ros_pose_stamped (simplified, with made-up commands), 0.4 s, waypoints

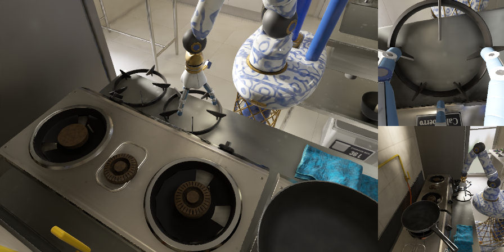R 315 -192 78, 1 0 -100, 62 78 0, 142, tips 0 -82 146, 71 41 147, -71 41 147. Base. Camera 887 106 717, -55 -31 -78, -48 87 0
pose: {position: {x: 0.3150, y: -0.1925, z: 0.0783}, orientation: {x: 0.328, y: 0.945, z: 0.001, w: 0.003}}
gripper: {position: 0.1421}
thumb: {thumb_x: 0.0000, thumb_y: -0.0815, thumb_z: 0.1464}
index: {index_x: 0.0709, index_y: 0.0409, index_z: 0.1465}
middle: {middle_x: -0.0714, middle_y: 0.0408, middle_z: 0.1468}
base: {forward: 0.0000, left: 0.0000, turn_left: 0.000}

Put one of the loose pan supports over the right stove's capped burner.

pose: {position: {x: 0.3188, y: -0.1939, z: 0.0191}, orientation: {x: 0.325, y: 0.946, z: -0.002, w: 0.002}}
thumb: {thumb_x: 0.0000, thumb_y: -0.0818, thumb_z: 0.1464}
index: {index_x: 0.0708, index_y: 0.0410, index_z: 0.1466}
middle: {middle_x: -0.0707, middle_y: 0.0411, middle_z: 0.1460}
base: {forward: 0.0000, left: 0.0001, turn_left: 0.000}
